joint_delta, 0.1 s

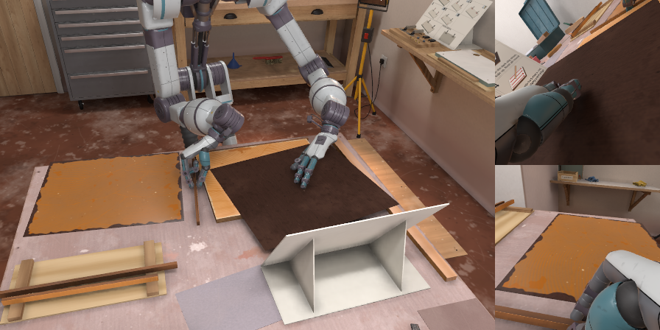R joints 17 -2 -14 113 -50 -109 117, 540 -248 783, 40 -18 -90, -39 -92 1, 0, tips 22 45 153, 25 69 155, 9 56 78. L joints 26 35 -21 103 57 -53 -40, 630 183 741, 20 -8 -98, -55 82 -18, 36, tips 72 -128 91, 38 -178 118, 6 -190 125. Torso joints 509. Base. Camera 1664 -587 1678, -74 35 -57, 42 91 2

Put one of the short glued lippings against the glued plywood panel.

R499499500497500503503500t501513496i502489496m500500500 L510498490497477479517486t500500500i501501499m502506508 B500500500
